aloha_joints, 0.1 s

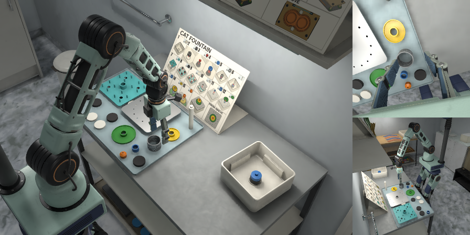R joints -7 35 5 114 -6 31 24, 465 83 103, 0 0 -100, -13 -99 0, 72. Torso joints 415. Base. Camera -137 -694 1205, 46 52 -72, 74 -67 -1
[-0.119, 0.610, 0.088, 1.997, -0.109, 0.537, 0.419, 0.52, 0.415, 0.000, 0.000, 0.000]

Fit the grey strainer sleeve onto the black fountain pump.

[-0.169, 0.628, 0.086, 2.012, -0.104, 0.505, 0.463, 0.52, 0.415, 0.000, 0.000, 0.000]
